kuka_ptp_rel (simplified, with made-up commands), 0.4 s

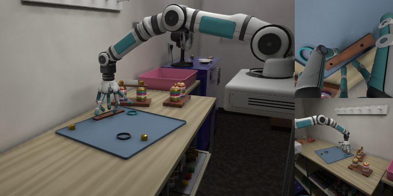R joints 6 70 51 0 58 8, 768 -78 38, 0 0 -100, 97 -25 0, 47, tips 0 -32 147, 113 -36 129, 19 25 146, -18 25 146, -113 -37 129. Torso joints 741. Base. Camera 36 965 443, 43 -86 -27, -89 -45 0

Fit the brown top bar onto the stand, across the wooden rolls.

PTP_REL {A1 0.01, A2 0.20, A3 -0.07, A4 0.00, A5 -0.13, A6 -0.01}
GRIP(47.9)
